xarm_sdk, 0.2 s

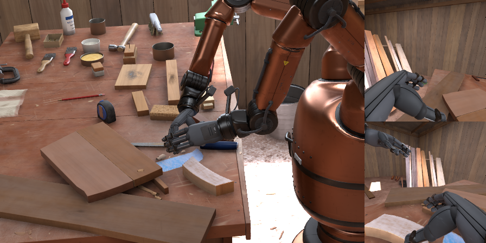R 499 60 96, -33 66 -68, 82 56 14, 70, tips 13 -2 105, 18 80 105, 3 81 105, -10 81 102. L 520 246 232, 63 -56 -54, -73 -65 -18, 70, tips 13 2 105, 18 -81 106, 3 -81 105, -10 -81 102. Camera 462 1541 985, 3 -88 -48, -100 -1 -6
right.set_servo_cartesian([499.1, 59.5, 95.8, 168.6, -46.3, 132.7])
right.set_gripper_position(735)
right.move_thumb(12.6, -1.7, 104.8)
right.move_index(17.7, 80.3, 105.2)
right.move_middle(3.4, 80.9, 105.3)
right.move_ring(-10.4, 81.0, 102.2)
left.set_servo_cartesian([520.2, 245.6, 232.0, -161.6, -55.3, -63.6])
left.set_gripper_position(742)
left.move_thumb(12.9, 2.2, 104.9)
left.move_index(17.7, -80.8, 105.7)
left.move_middle(3.4, -80.7, 105.2)
left.move_ring(-10.5, -81.0, 102.1)

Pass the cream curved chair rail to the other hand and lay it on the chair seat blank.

right.set_servo_cartesian([494.9, 68.8, 75.3, 168.6, -46.3, 132.6])
right.move_thumb(12.7, -1.9, 104.8)
right.move_index(17.6, 80.5, 105.2)
right.move_middle(3.4, 81.2, 105.2)
right.move_ring(-10.5, 80.6, 102.2)
left.set_servo_cartesian([520.2, 245.4, 232.0, -161.6, -55.3, -63.6])
left.set_gripper_position(744)
left.move_thumb(13.0, 2.4, 104.9)
left.move_index(17.6, -81.6, 106.2)
left.move_middle(3.4, -80.9, 104.5)
left.move_ring(-10.5, -80.8, 102.2)
